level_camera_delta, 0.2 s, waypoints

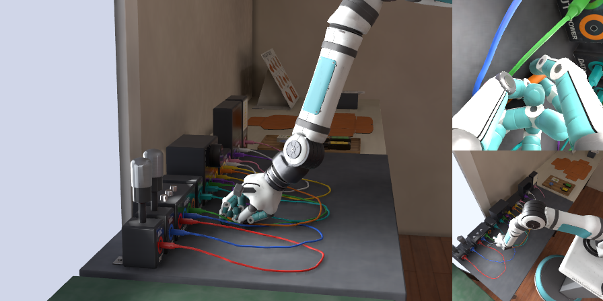R 14 514 1572, -61 73 30, 22 -21 95, 17, tips 0 13 126, 18 -7 149, 10 16 149, 14 -10 105, 22 8 81. Base. Camera 519, 0 21 98, 100 0 0

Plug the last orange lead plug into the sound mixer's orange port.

R502505500500500499501t500515475i482508489m491482490r499494489l498498513
